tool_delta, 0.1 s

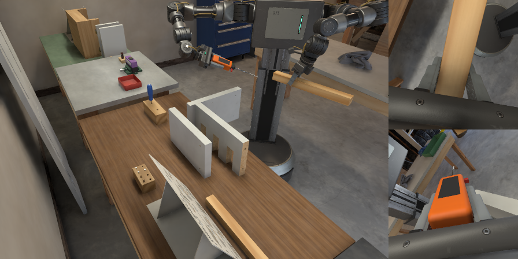R 145 591 1416, 93 35 -4, -20 45 -87, 42. L 481 616 1246, -24 94 24, 70 0 71, 38. Base. Camera 937, -1 59 81, 100 1 0

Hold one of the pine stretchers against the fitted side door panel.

R497496496500501500490 L505501500500499500490 B500500449
